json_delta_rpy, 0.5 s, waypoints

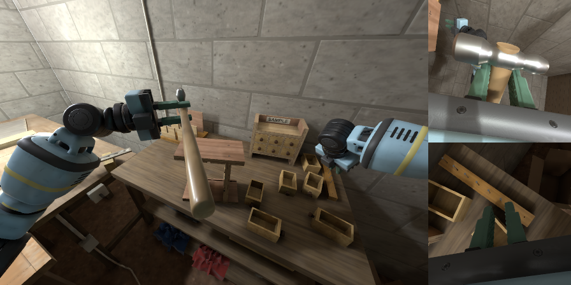R 561 -501 937, 13 -53 -84, -96 -28 3, 16. L 547 38 1191, 18 -98 2, 2 2 100, 25. Base. Head -4 35. Camera 202 -7 1330, 82 -6 -57, -7 -100 0

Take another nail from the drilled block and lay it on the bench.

{"right": {"position": {"x": 6.6, "y": -29.1, "z": -74.8}, "rotation": {"roll": 1.8, "pitch": -1.5, "yaw": -1.2}}, "left": {"position": {"x": -1.4, "y": 0.1, "z": 1.0}, "rotation": {"roll": -0.1, "pitch": 0.1, "yaw": 0.0}, "grip": 0.00}, "base": {"forward": -0.1, "left": 0.2, "turn_left": 0.0}, "head": {"pan": 0.2, "tilt": 0.0}}
